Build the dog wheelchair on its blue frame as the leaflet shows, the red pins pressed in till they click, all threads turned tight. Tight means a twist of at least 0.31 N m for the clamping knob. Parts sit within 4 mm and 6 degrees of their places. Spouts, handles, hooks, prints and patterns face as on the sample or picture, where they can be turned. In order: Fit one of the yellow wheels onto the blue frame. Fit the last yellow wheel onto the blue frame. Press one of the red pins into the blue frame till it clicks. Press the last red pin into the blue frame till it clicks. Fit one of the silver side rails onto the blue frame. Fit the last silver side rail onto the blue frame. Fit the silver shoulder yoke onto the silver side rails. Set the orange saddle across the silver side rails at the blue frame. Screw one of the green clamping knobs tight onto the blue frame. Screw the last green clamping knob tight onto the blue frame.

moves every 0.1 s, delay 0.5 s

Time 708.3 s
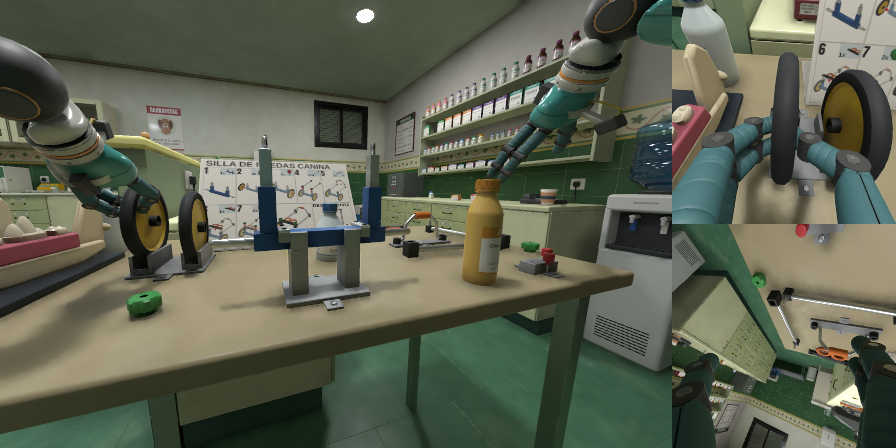C508 R595488366518567572408538487126t500425646i512574647m488574647e622482268 L406509351476559577595498531002t500510644i512491646m488491646e375474246 E492509

L529492452494500498500
L530492451494500498500e499485494
L530493451494499498500
L530494453493499498500
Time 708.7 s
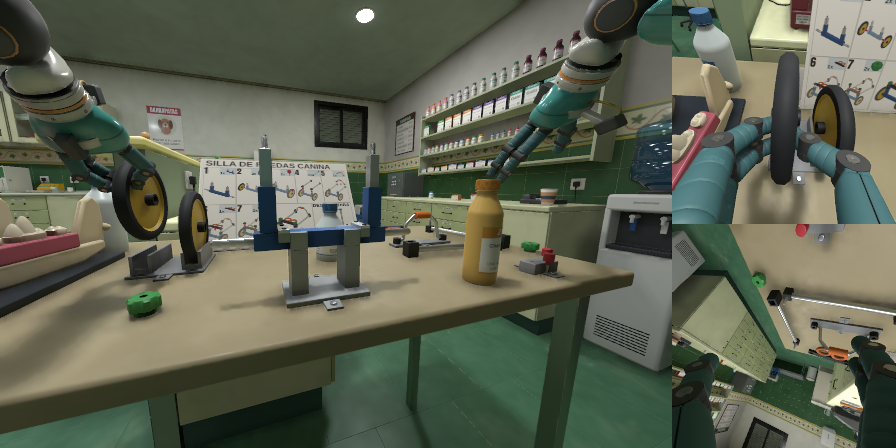C508 R595488366518567572408538487126t500425646i512574647m488574647e622482268 L409499346477560576595498530002t500510644i512491646m488491646e374469244 E492509

L531499461493500497500
L532506472493500497500
L534518488493500498500
L534527502494500498500
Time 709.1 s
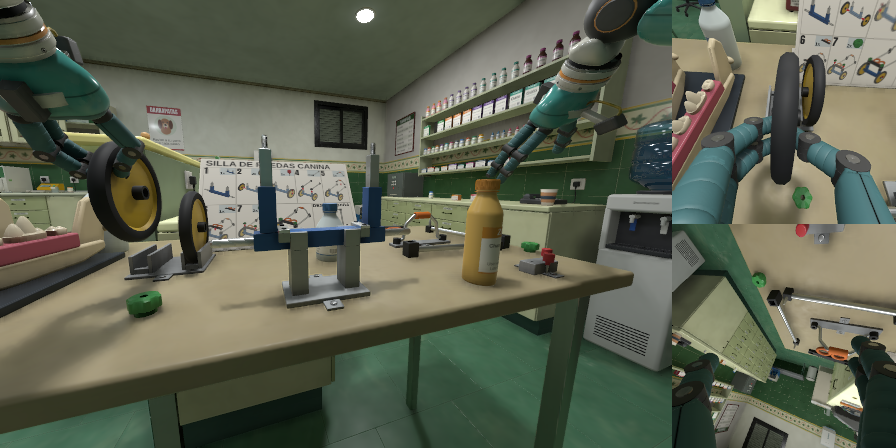C508 R595488366518567572408538487126t500425646i512574647m488574647e622482268 L421495326479567571595498530002t500510644i512491646m488491646e373464241 E492509

L531531511494500498500
L526529513495500498500
L519521511
L511513506499501499500
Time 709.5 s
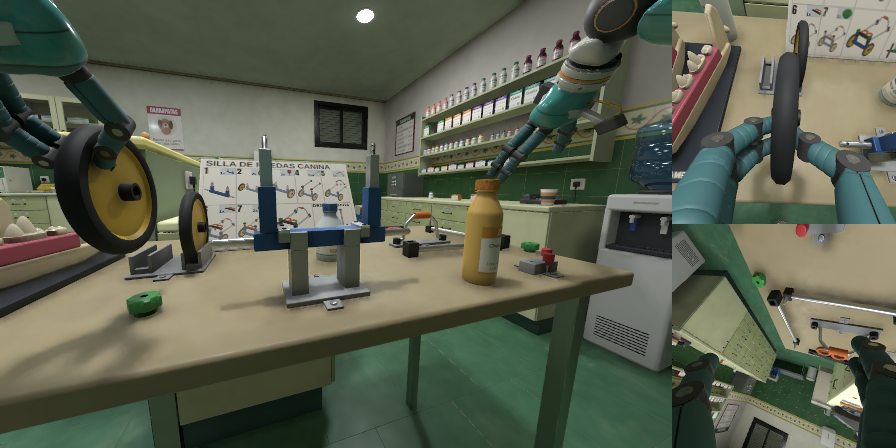C508 R595488366518567572409538487126t500425646i512574647m488574647e622482268 L434495309480574565595498531002t500510644i512491646m488491646e376461244 E492509

L505506503e504500503
hold
L500499500500500500500
hold
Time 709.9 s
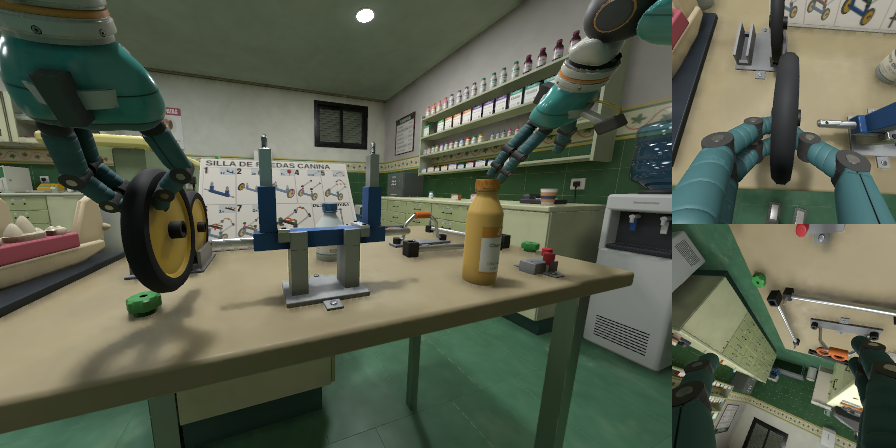C508 R595488366518567572409538487126t500425646i512574647m488574647e622482268 L447507312482580558595499531002t500510644i512491646m488491646e385467257 E492509

hold
L502499500499499501500
L505499499498498502500
L507500499498497503500
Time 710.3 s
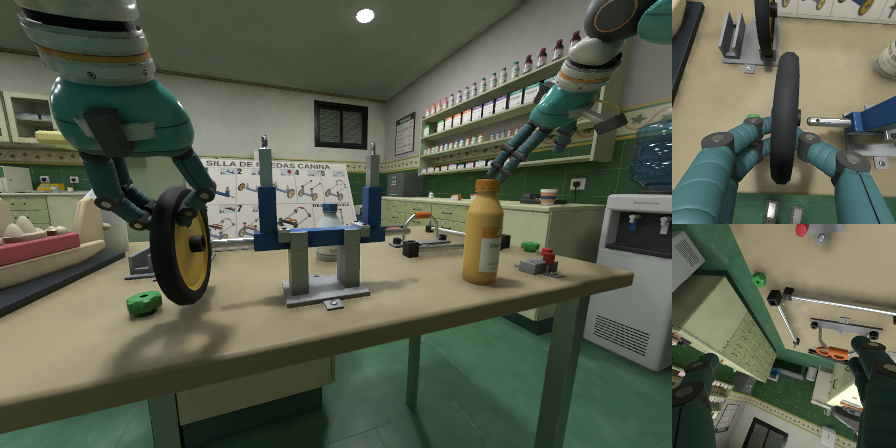C508 R595487366518567572408538487126t500425646i512574647m488574647e622482268 L450511314483580557595498531002t500510644i512491646m488491646e388469260 E492509

L508500500498497503500
L507500501
L505499501
L504499501
L504500501
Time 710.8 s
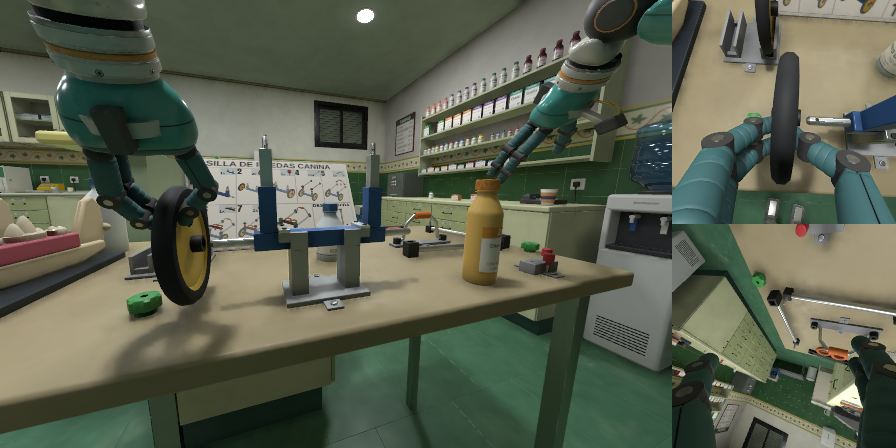C508 R595488366518567572409538487126t500425646i512574647m488574647e622482268 L451510313481581555595500532002t500510644i512491646m488491646e390468262 E492509

L504500501
L503500501
hold
Lt500473484i500523488
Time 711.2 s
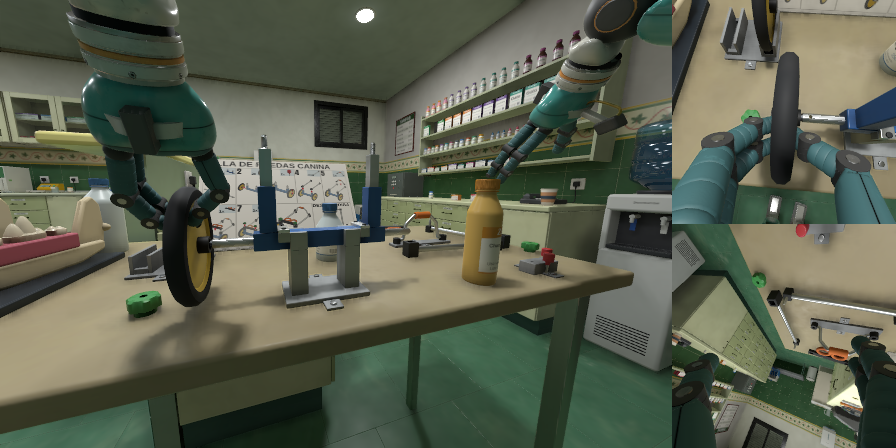C508 R595488366518567572408538487126t500425646i512574647m488574647e622482268 L454510313477582553594503534002t500510644i512491646m488491646e394468265 E492509

L500499500
hold
hold
L500500501
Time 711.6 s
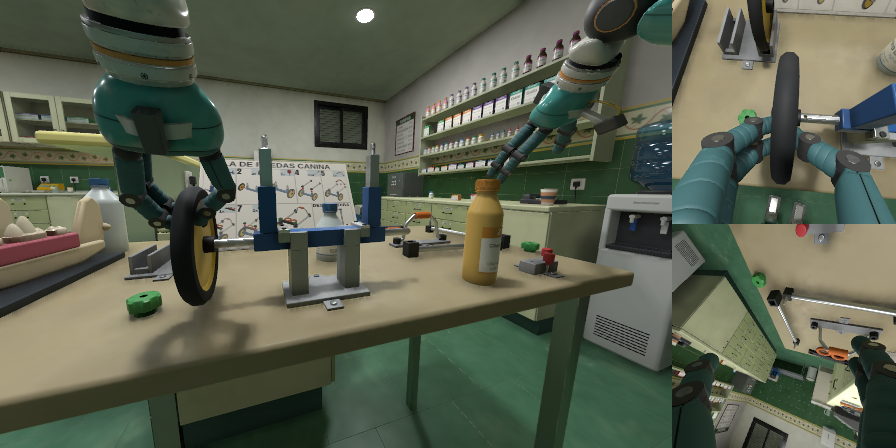C508 R595488366518567572408538487126t500425646i512574647m488574647e622482268 L455510314478582553594503534002t500510644i512491646m488491646e395468266 E492509

L501500502
L504500502
L507500503
L509500503e509496505
L509500503e508493505
L505500502e505495503
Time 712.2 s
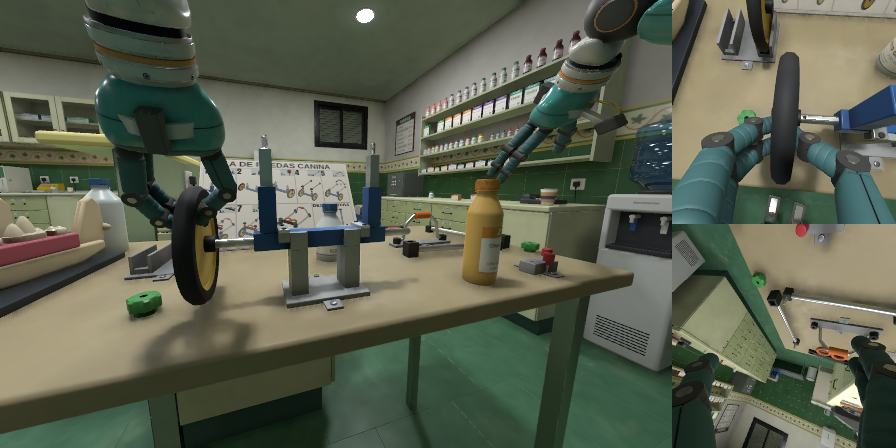C508 R595488366518567572408538487126t500425646i512574647m488574647e622482268 L455510314478582553594503534002t500510644i512491646m488491646e395468266 E492509

hold
hold
L500500500
hold
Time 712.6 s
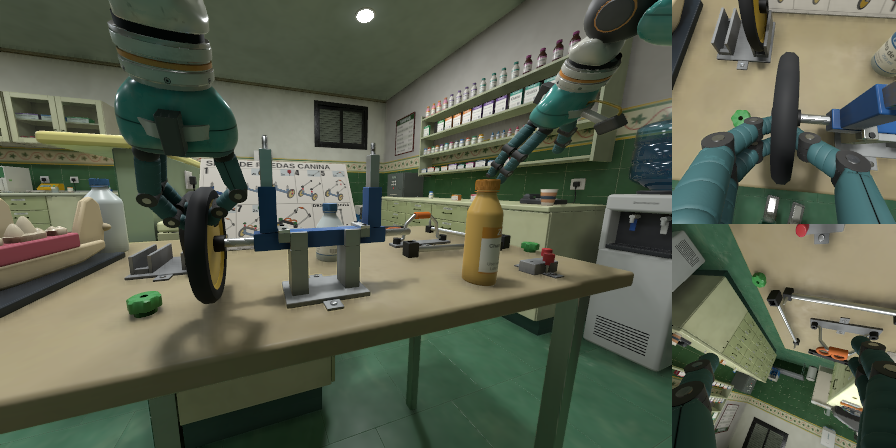C508 R595488366518567572408538487126t500425646i512574647m488574647e622482268 L458510315478582553594503534002t500510644i512491646m488491646e398468268 E492509

L502500500
L503500501
L507499502
L510499503
L513500504
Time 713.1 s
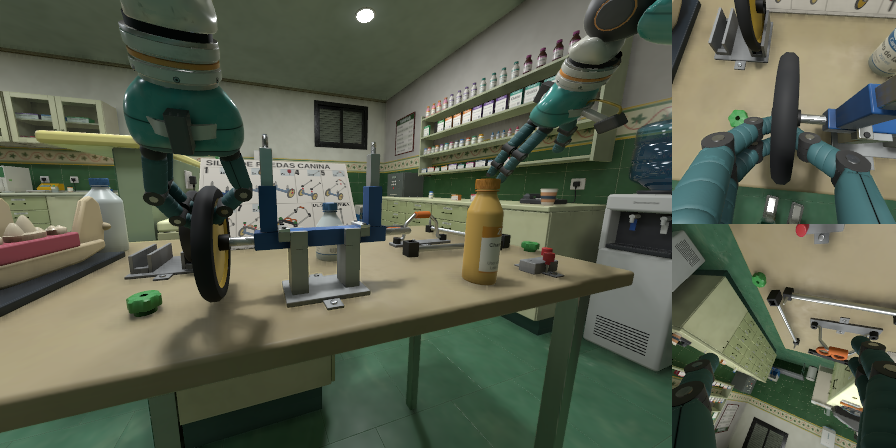C508 R595487366518567572409538487126t500425646i512574647m488574647e622482268 L459510316478582553594503534002t500510644i512491646m488491646e399466268 E492509

L514500504
L512500503e512496505
L508499502e508493503
L504499501e504495501
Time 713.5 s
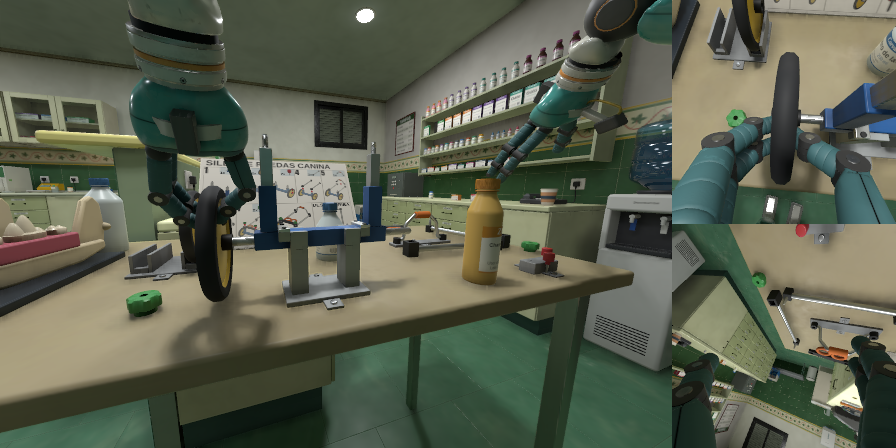C508 R595487366518567572409538487126t500425646i512574647m488574647e622482268 L461510316478582553594503534002t500510644i512491646m488491646e400466269 E492509

hold
Lm500524487
hold
Lt500479489i500518491m500518491
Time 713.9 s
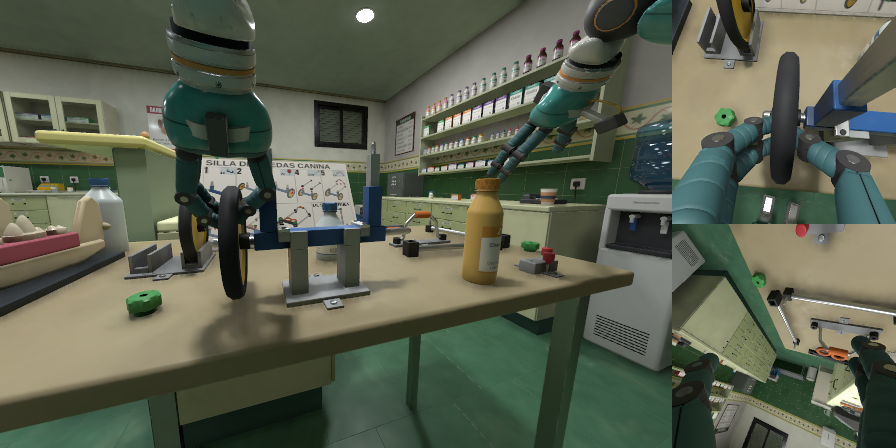C508 R595487366518567572408538487126t500425646i512574647m488574647e622482268 L466510318477582553594504535002t500510644i512491646m488491646e406466272 E492509

Lt500493497i500506498m500506498
Lt500501500i500499500m500499500
Lt500502500i500498500m500498500
Lt500503500i500497500m500497500
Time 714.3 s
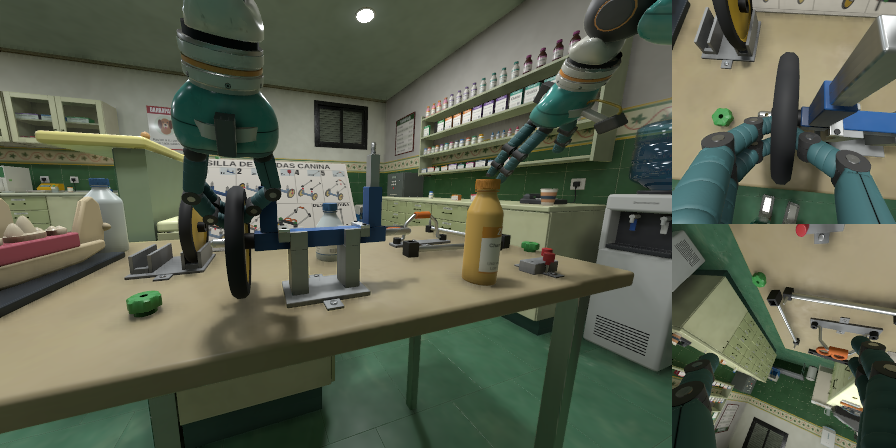C508 R595487366518567572408538487126t500425646i512574647m488574647e622482268 L467510318477582553594504535002t500510644i512491646m488491646e407464272 E492509

Lt500504500i500496500m500496500
Lt500510500i500491500m500490500
Lt500508500
hold
Li500497500
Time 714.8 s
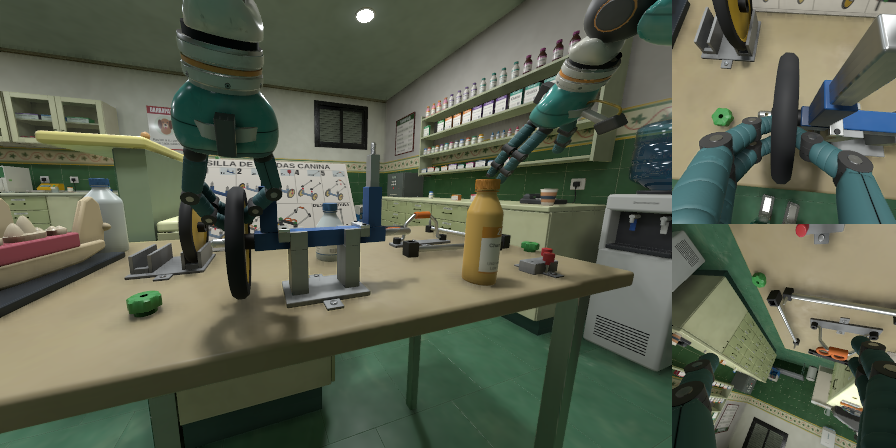C508 R595487366518567572408538487126t500425646i512574647m488574647e622482268 L467510318477582553594503534007t500513645i512489646m488489646e407464272 E492509

Li500498500
Lt500501501
hold
hold
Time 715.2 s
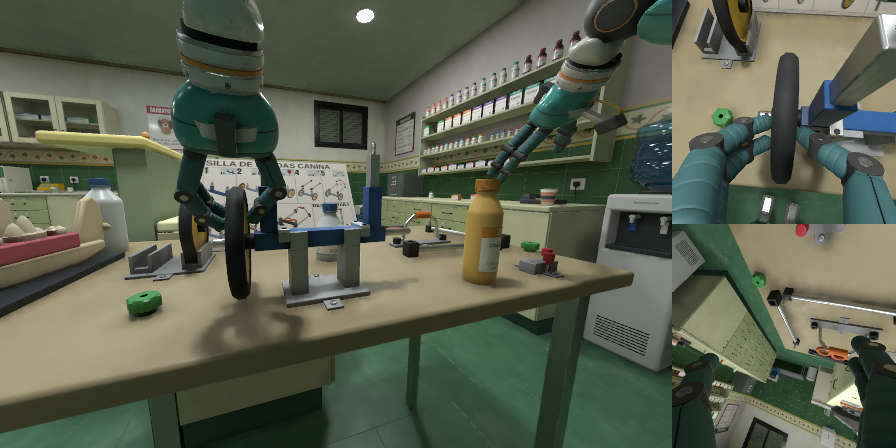C508 R595488366518567572408538487126t500425646i512574647m488574647e622482268 L467510318477582553594503534023t500521645i512481646m488480646e406464272 E492509

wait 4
L501499500
L501497498
L502493496
L504487492e503485498
L506481487e504473496
L507476484e505464493
L505475485e504469493
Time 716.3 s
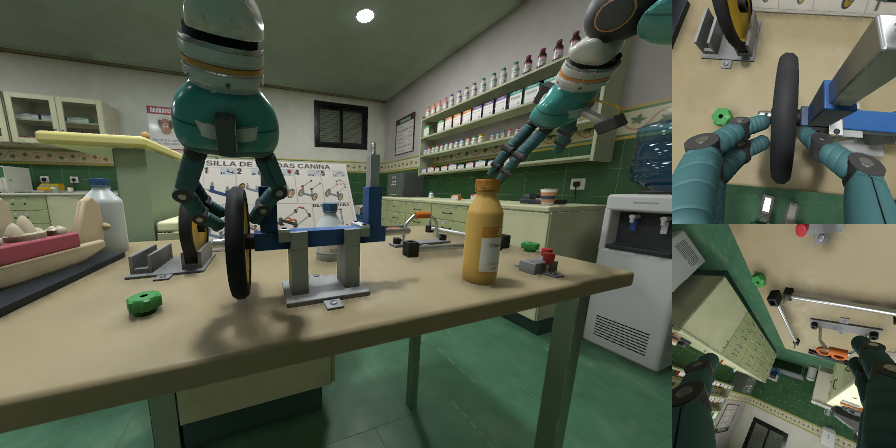C508 R595487366518567572408538487126t500425646i512574647m488574647e622482268 L467510318477582553594503534027t500523646i512478646m488478646e407464272 E492509

L495471496e496479491
L483474509e487488489
L470485522
L462499530
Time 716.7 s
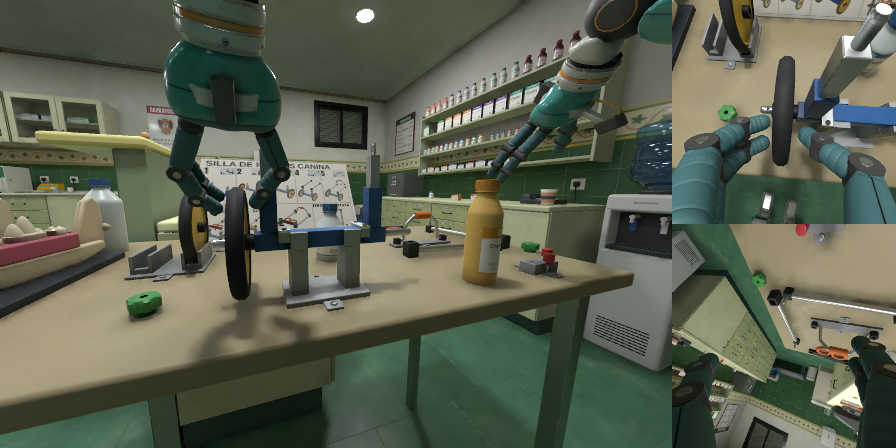C508 R595487366518567572408538487126t500425646i512574647m488574647e622482268 L469505315477581554594503534027t500523646i512478646m488478646e408458271 E492509

L457512535
L458518535
L462519531500500501500
L468516525
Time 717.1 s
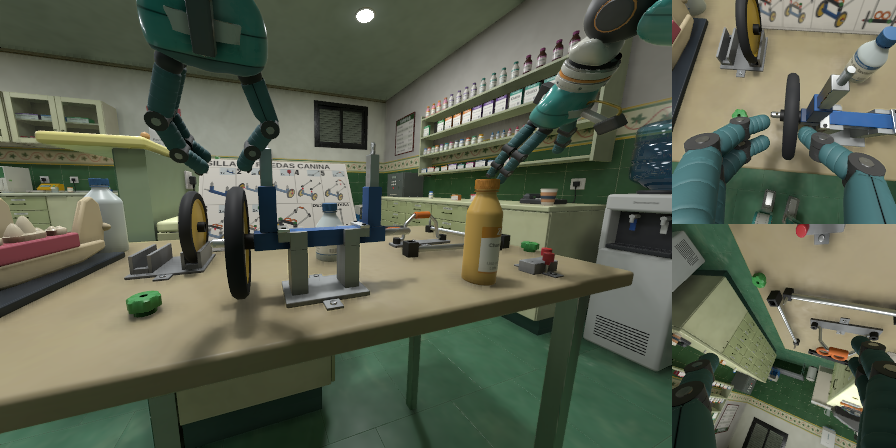C508 R595488366518567572408538487126t500425646i512574647m488574647e622482268 L465492314477581553594503534027t500523646i512478646m488478646e406448268 E492509

L478512517e490513496
L487507511
L494503505
hold
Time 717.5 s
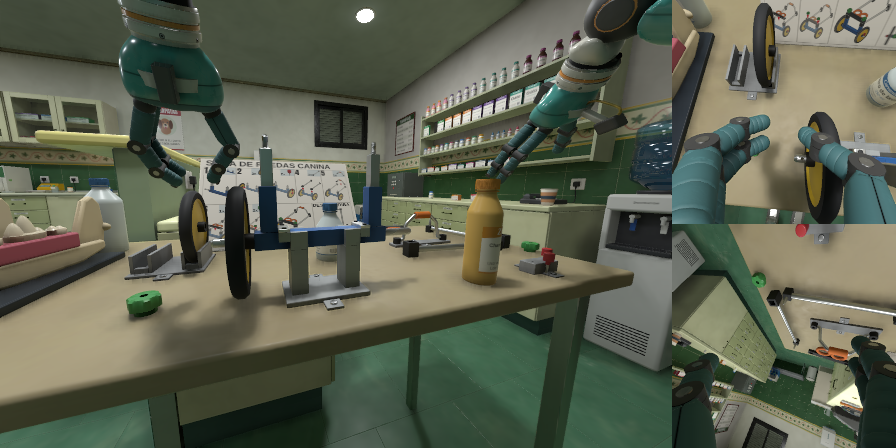C508 R595488366518567572408538487126t500425646i512574647m488574647e622482268 L448498328478582553594503535027t500523646i512478646m488478646e396453263 E492509

hold
hold
hold
B503496503
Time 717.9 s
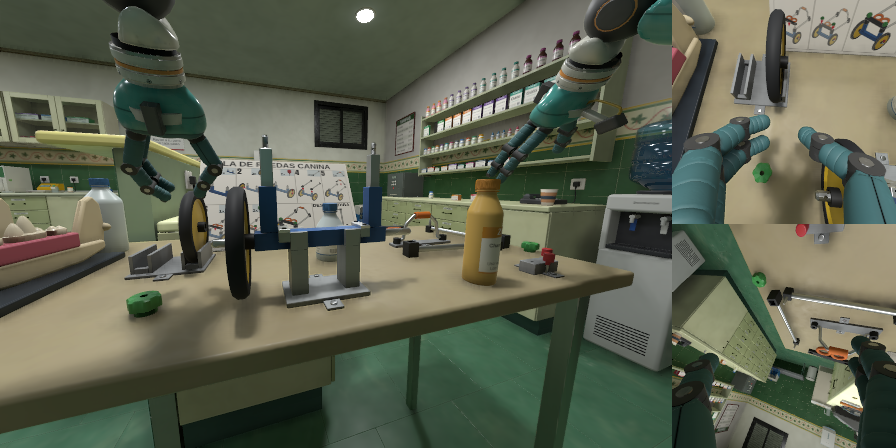C508 R595487366518567572408538487126t500425646i512574647m488574647e622482268 L439502335477582553594504535027t500523646i512478646m488478646e391458261 E492509

B508490508
B515483514
B520477519
B525472522
B528469525
B529467527
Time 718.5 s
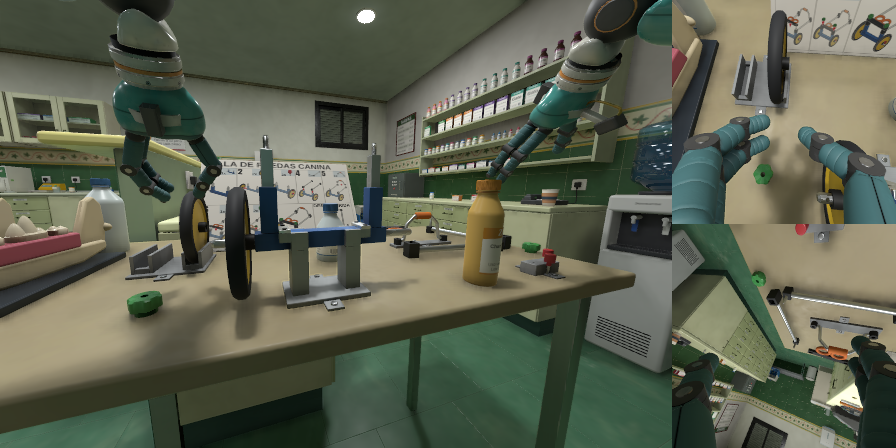C508 R595487366518567572409538487126t500425646i512574647m488574647e622482268 L439502335477581553594503534027t500523646i512478646m488478646e391458261 E492509

B529467527
B528469526
B525472524
B521476520
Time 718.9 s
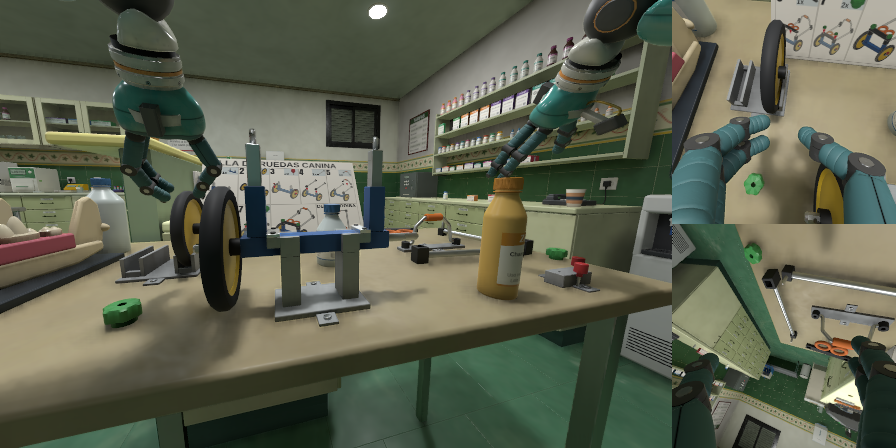C508 R595488366518567572409538487126t500425646i512574647m488574647e622482268 L439502335477582553594504534027t500523646i512478646m488478646e391458261 E492509

L499500499 B516481515
B510488510
hold
hold
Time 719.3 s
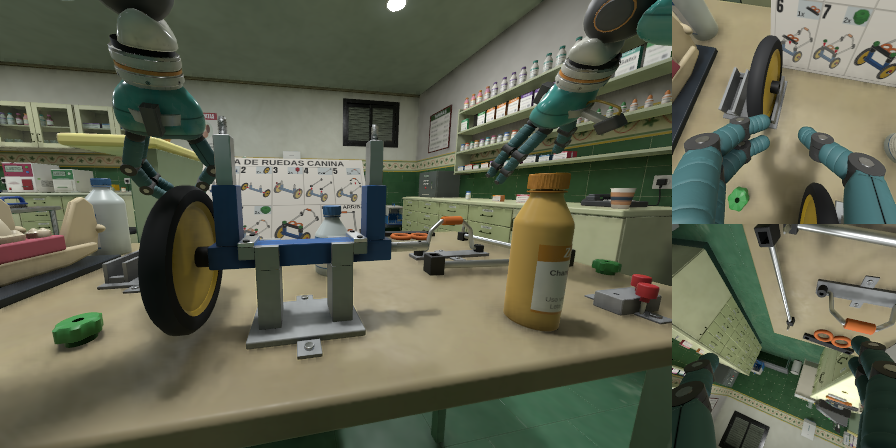C508 R595488366518567572408538487126t500425646i512574647m488574647e621482268 L439502335477582553594504534027t500523646i512478646m488478646e391458261 E492509

hold
hold
hold
hold
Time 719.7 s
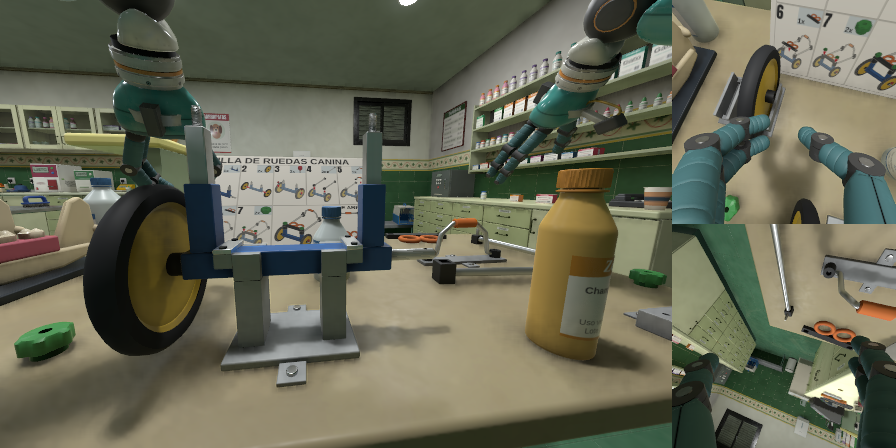C508 R595488366518567572408538487126t500425646i512574647m488574647e621482268 L439502335477582553594504534027t500523646i512478646m488478646e391458260 E492509

hold
hold
L486500500500506499500t500507500i500492500m500493500
L473500501500513498500t500511500i500489500m500489500
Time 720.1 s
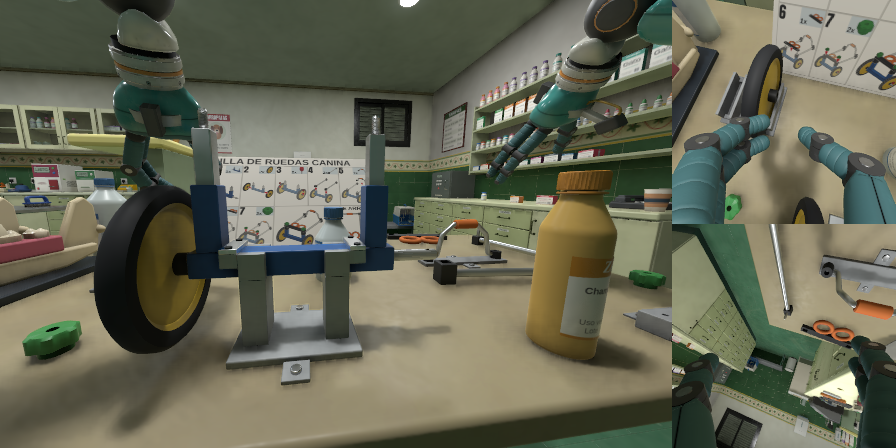C508 R595487366518567572408538487126t500425646i512574647m488574647e622482268 L439502335477582553594504534027t500523646i512478646m488478646e391458261 E492509

L466500500501515497500
L468500500501514497500
L481500500501509498500
L494500500
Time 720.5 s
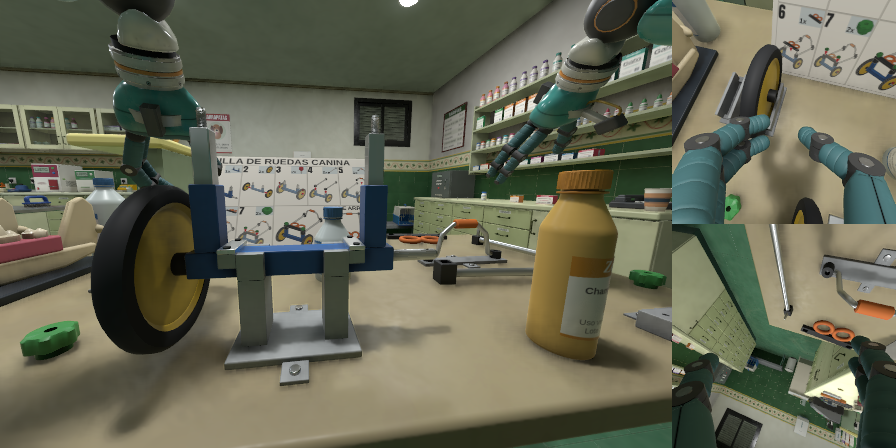C508 R595488366518567572408538487126t500425646i512574647m488574647e622482268 L439502335478582553594504533028t500523646i512478646m488478646e391458261 E492509

hold
hold
L500501501t500495500i500504500m500504500
L500504503i500505500m500505500
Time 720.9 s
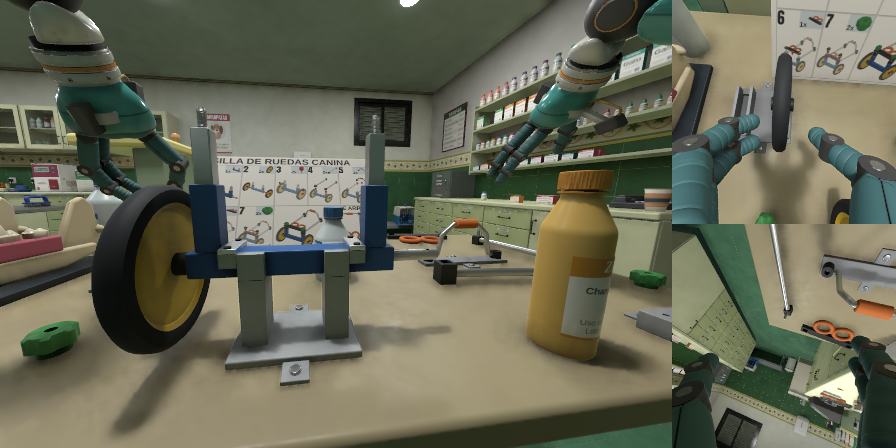C508 R595487366518567572409538487126t500425646i512574647m488574647e622482268 L426502336492582557599499514048t500533646i512468647m488468646e380460249 E492509

L500508506t500494500
L499511509t500494500i500505500m500505500
L499513510t500494500i500505500m500505500
L499513510t500494500i500505500m500505500
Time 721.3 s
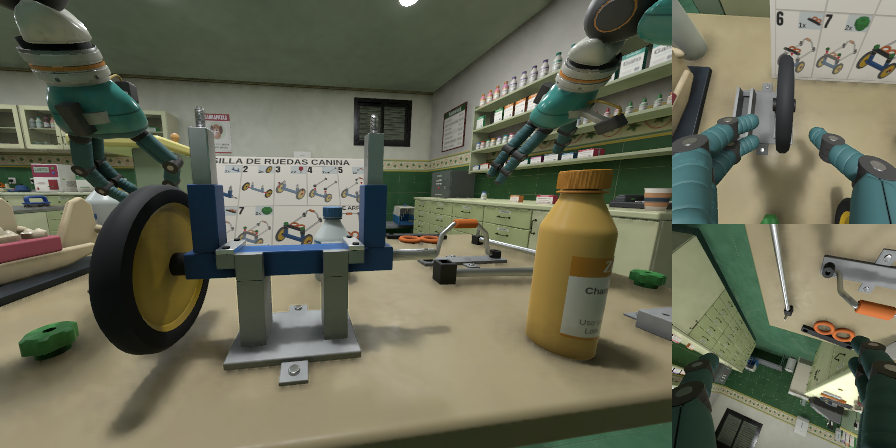C508 R595488366518567572408538487126t500425646i512574647m488574647e622482268 L426502336494581558599499513049t500534646i512468646m488467646e378460247 E492509

L499512509t500494500i500505500m500505500
L499511508t500494500i500505500m500505500
L499509506t500494500i500505500m500505500
L500506504t500494500i500505500m500505500
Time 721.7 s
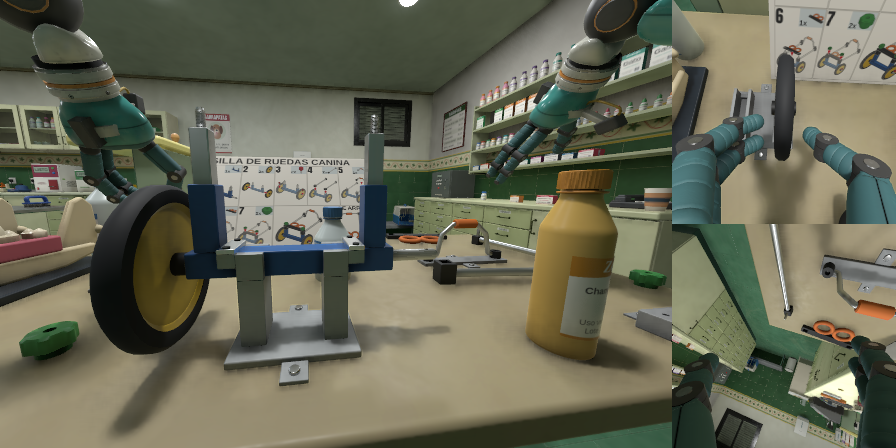C508 R595488366518567572408538487126t500425646i512574647m488574647e622482268 L426506339494581558599499513036t500526646i512473646m488473646e379462249 E492509

L500502502t500494500i500505500m500505500
Lt500494500i500505500m500505500
Lt500494500i500505500m500505500
Lt500494500i500505500m500505500
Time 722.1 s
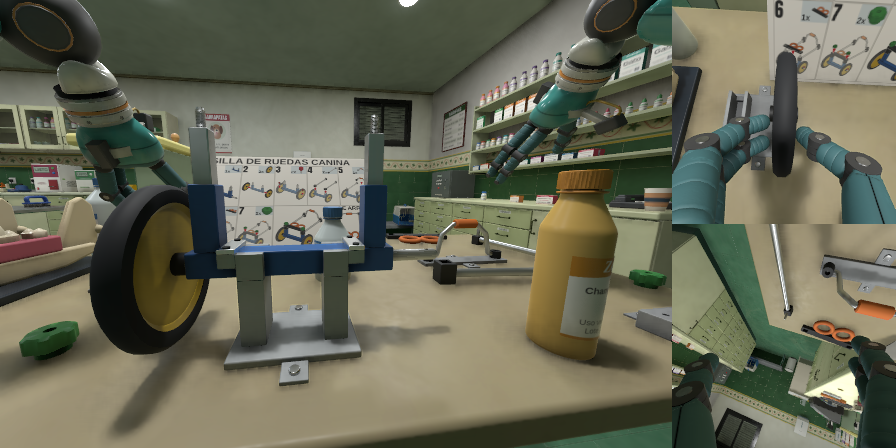C508 R595488366518567572408538487126t500425646i512574647m488574647e622482268 L425511342493581558599499513023t500519646i512479646m488479646e380465251 E492509

Lt500494500i500505500m500505500
Lt500499499i500501500m500502500
Lt500488493i500509496m500509496
Lt500477486i500518492m500518492
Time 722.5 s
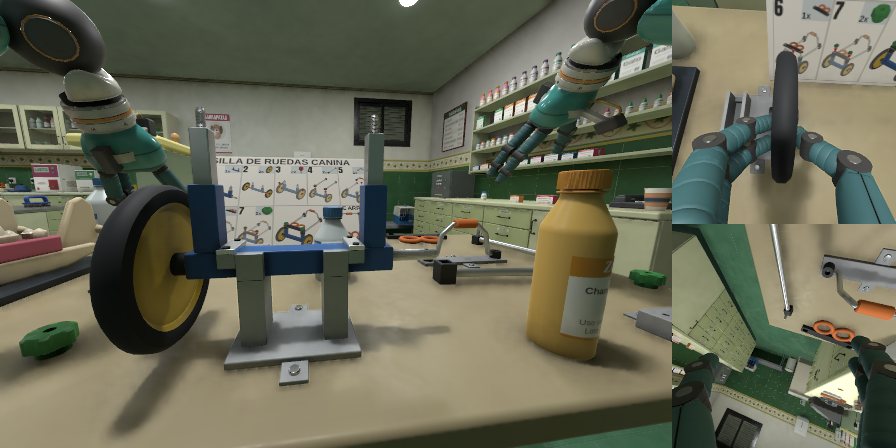C508 R595488366518567572408538487126t500425646i512574647m488574647e622482268 L425512343494581558599499513011t500512646i512485647m488484647e380465252 E492509

Lt500469479i500524487m500524487
Lt500470481
Lt500471481
hold
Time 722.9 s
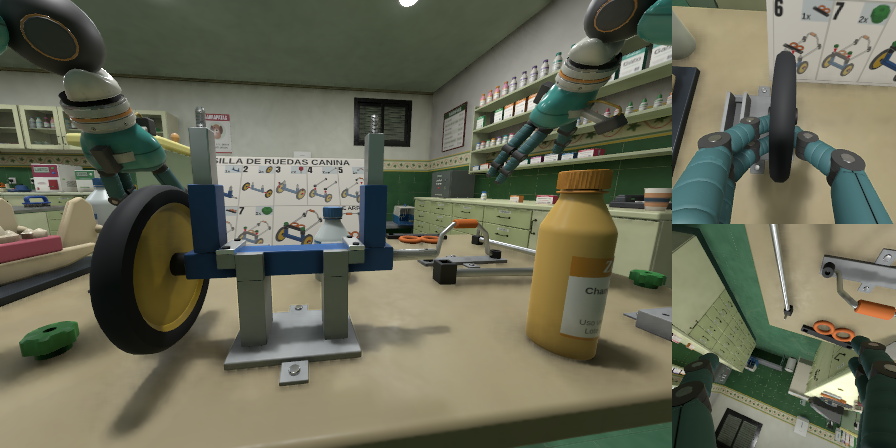C508 R595488366518567572408538487126t500425646i512574647m488574647e622482268 L425512343494581558599499513006t500510646i512487647m488487647e380465252 E492509

hold
L500496500
L500491500
L500483500
L501476500
L502471500
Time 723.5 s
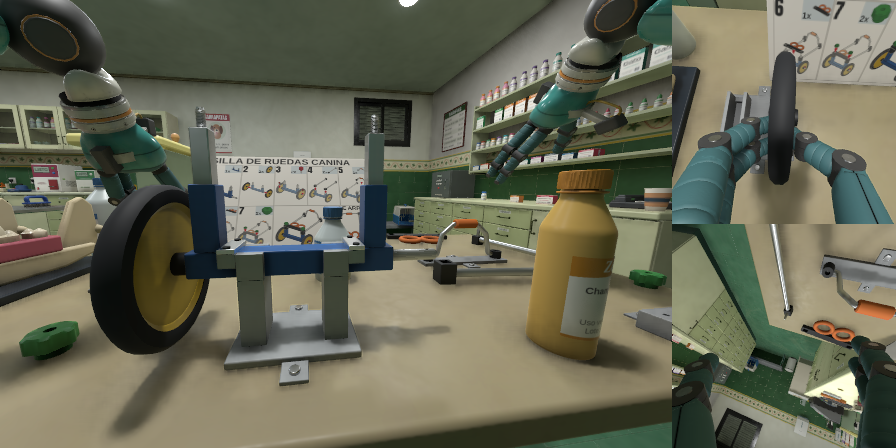C508 R595488366518567572408538487126t500425646i512574647m488574647e622482268 L425512343493581558599499513002t500507645i512488646m488488646e380465252 E492509

L506469499500500499500
L517469497502500498500
L530468495505500498500e510485506
L542469493507500498500e514484509
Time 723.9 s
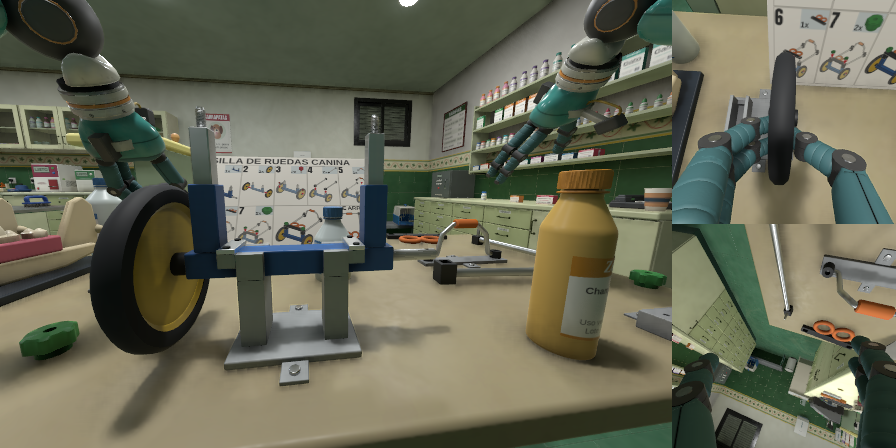C508 R595487366518567572408538487126t500425646i512574647m488574647e622482268 L425507343493581558599499513002t500507645i512488646m488488646e381464252 E492509

L549469492508499497500
L553470492508500496500
L553471491508500496500
L553470491508500497500
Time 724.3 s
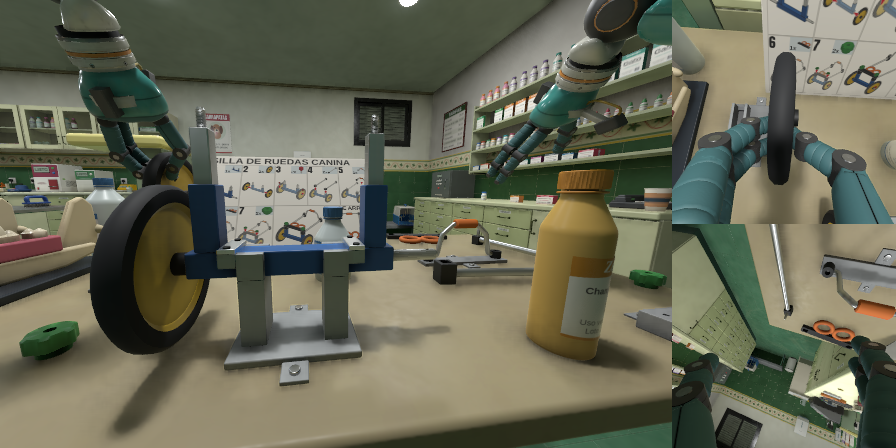C508 R595487366518567572409538487126t500425646i512574647m488574647e622482268 L430494342495580559599497513002t500507645i512488646m488488646e383459252 E492509

L553470491508500497500
L553469491508500496500
L553469492509500496500
L553470492509500496500e538481512
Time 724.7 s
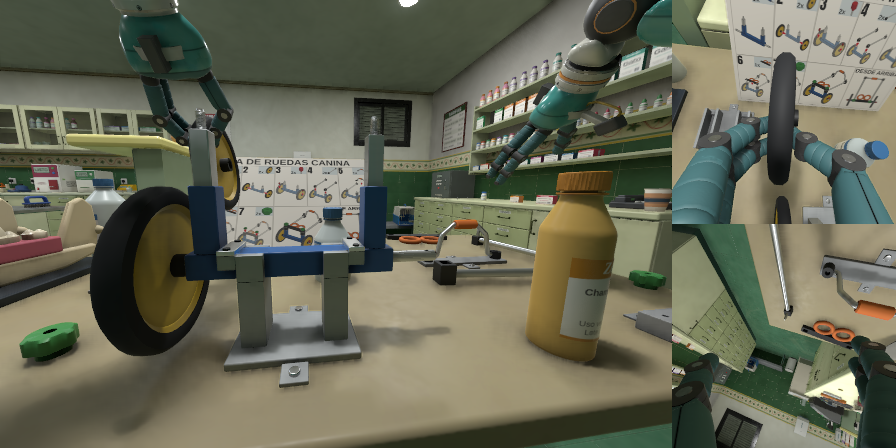C508 R595488366518567572408538487126t500425646i512574647m488574647e622482268 L451481339498573568599491512002t500507645i512488646m488488646e390453258 E492509

L553470491508500496500e540479509
L552470491508500497500
L552470491508500497500
L550478490507500497500
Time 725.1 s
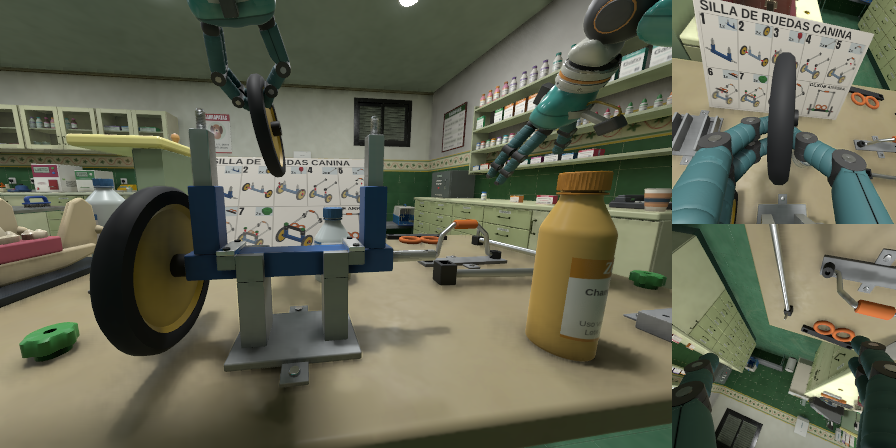C508 R595488366518567572409538487126t500425646i512574647m488574647e622482268 L474467335501565576598485511002t500507645i512488646m488488646e402447265 E492509

R500501500 L546488488506500498500t500472482i500524488
L539503486503500500500
L532517485500500501500
L526534483497500503500
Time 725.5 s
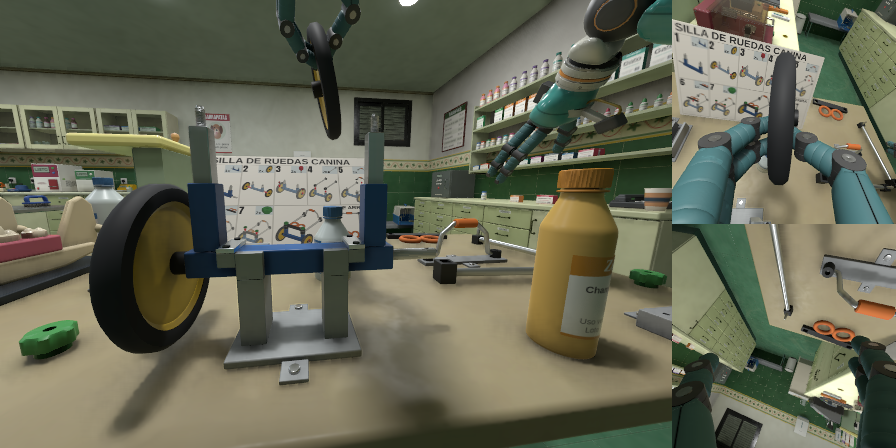C508 R595487366518567572409538487126t500425646i512574647m488574647e622482268 L497454332504555584597479509002t500507645i512488646m488488646e420438269 E492509

L522546480495500504500
L520552479493500505500
L519553479493500505500
L518554479493500505500
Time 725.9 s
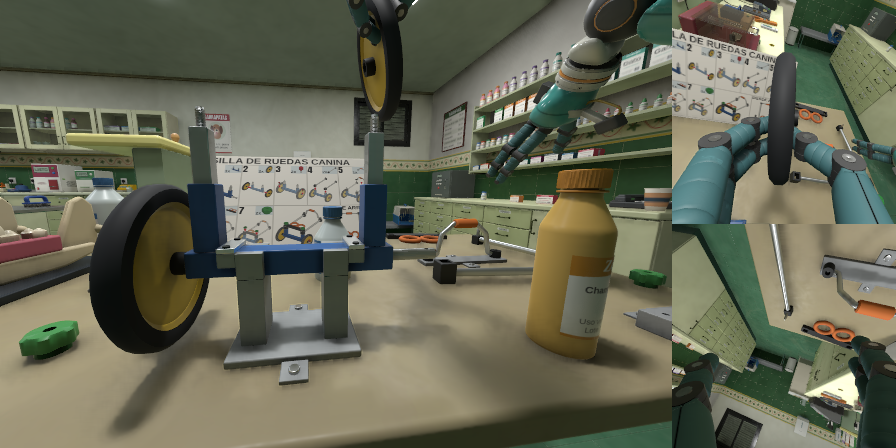C508 R595487366518567572408538487126t500425646i512574647m488574647e622482268 L515451326504550587597477509002t500507645i512488646m488488646e437434270 E492509

L518554479493500505500
L518554479493500506500
L518553479493500506500
L517549481493500504500
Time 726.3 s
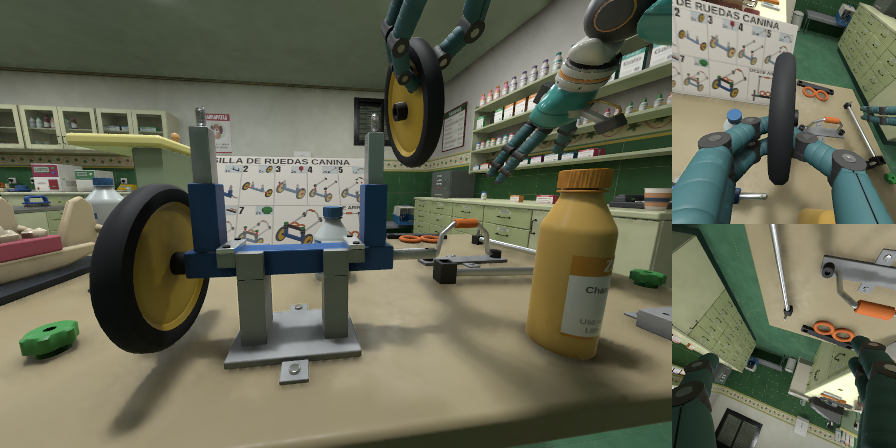C508 R595487366518567572408538487126t500425646i512574647m488574647e622482268 L525471318501557582598484510002t500507645i512488646m488488646e448439273 E492509

L514541484494500503500
L510529489496500503500
L506517493
L503507497499501501500
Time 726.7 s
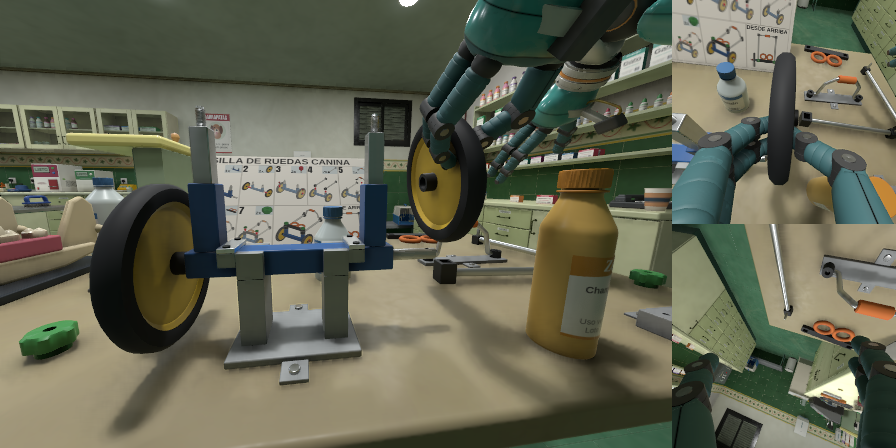C508 R595487366518567572408538487126t500425646i512574647m488574647e622482268 L532495309495564576599493512002t500507645i512488646m488488646e459448275 E492509

L501502499
hold
hold
L499500500500498501500
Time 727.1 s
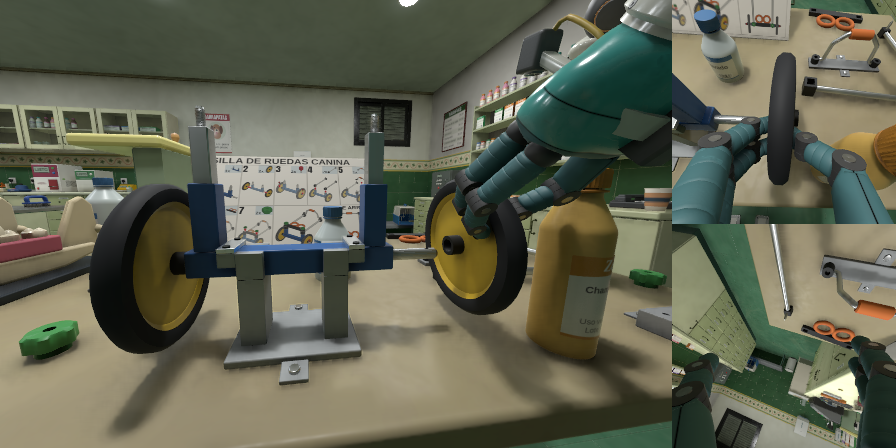C508 R595487366518567572408538487126t500425646i512574647m488574647e622482268 L537511303492570571599499513002t500507645i512488646m488488646e469457275 E492509

L499500500500497502500
L497500499500497503500
L494500498500497503500
L493500498e498496499
L494500499e496492499
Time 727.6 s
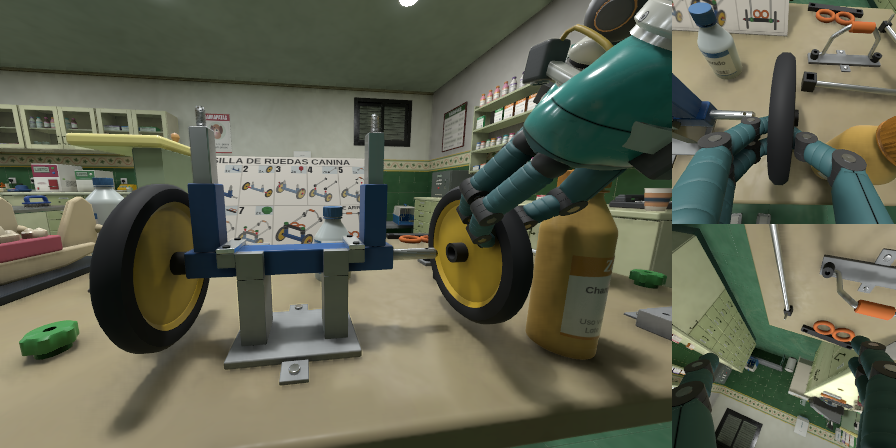C508 R595487366518567572408538487126t500425646i512574647m488574647e622482268 L538512302492570571599500512002t500507645i512488646m488488646e470458275 E492509

L495499500e496490499
L495501499e497492500
L495500500e497494500
L497499499t500473483i500524487m500524488
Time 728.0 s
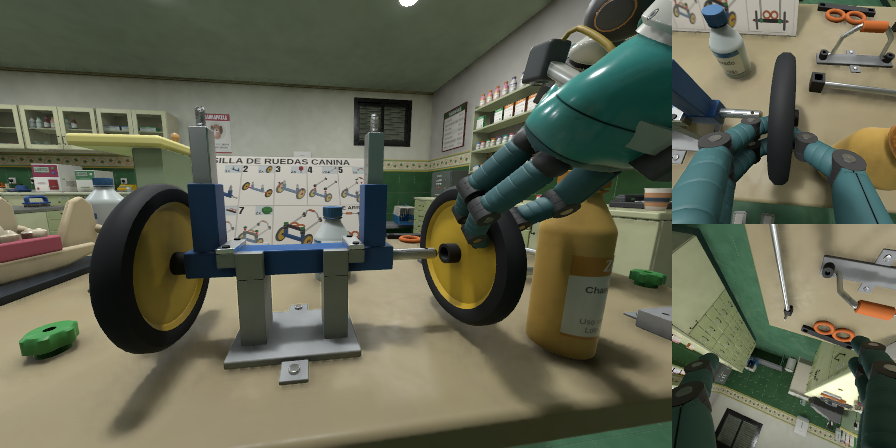C508 R595487366518567572408538487126t500425646i512574647m488574647e622482268 L536512302486570570599504516002t500507645i512488646m488488646e472458274 E492509

L497499499
L497500499
L498500500
hold
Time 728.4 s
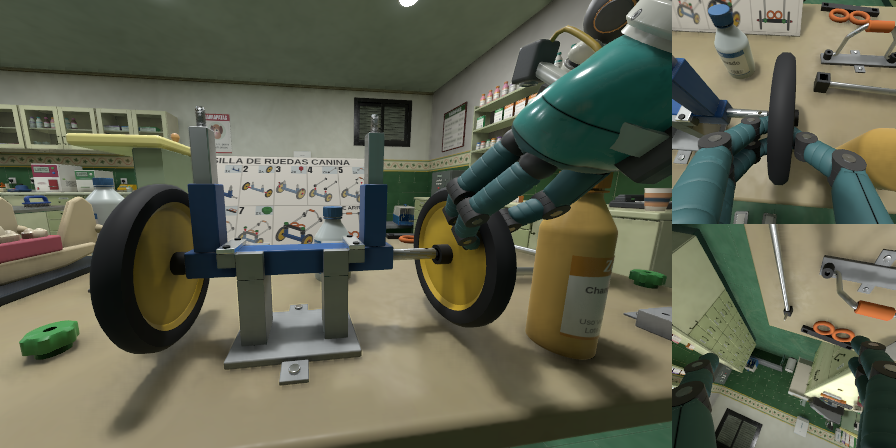C508 R595488366518567572408538487126t500425646i512574647m488574647e622482268 L533512302486570570599504517002t500507645i512488646m488488646e470454274 E492509

hold
L499500499
L498500498
L496500498
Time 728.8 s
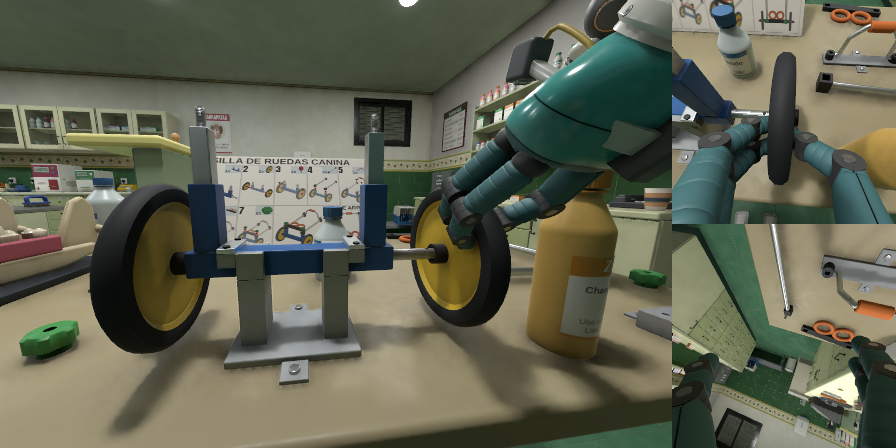C508 R595487366518567572408538487126t500425646i512574647m488574647e622482268 L532512301486570570599504517002t500507645i512488646m488489646e469454274 E492509

L493500498
L491500498
L491500499
L495499499
hold
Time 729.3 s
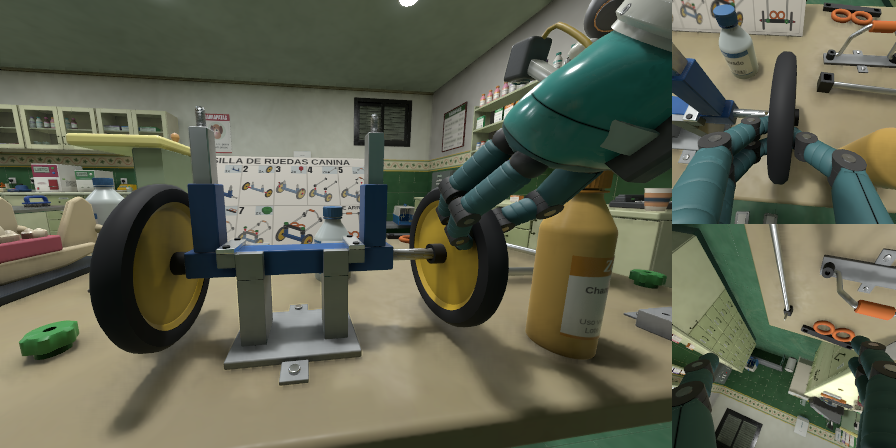C508 R595488366518567572408538487126t500425646i512574647m488574647e622482268 L532512301486570570599504517002t500507645i512488646m488488646e469454274 E492509

hold
L498500499
L496500499
L493500499
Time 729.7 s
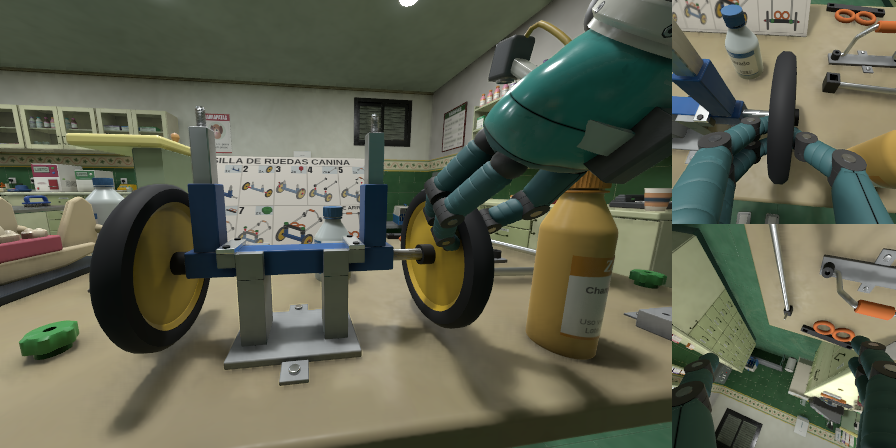C508 R595487366518567572408538487126t500425646i512574647m488574647e622482268 L528512301486570570599504517002t500507645i512488646m488488646e466453275 E492509

L489499499
L486499499
L485500498
L488500499
L492500499
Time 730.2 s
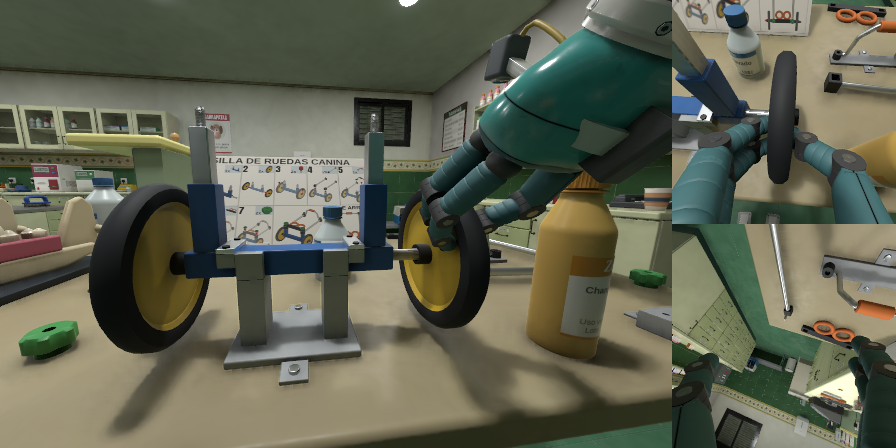C508 R595488366518567572408538487126t500425646i512574647m488574647e622482268 L527512300486570570599504517002t500507645i512489646m488488646e465453275 E492509

L496500500
hold
hold
hold
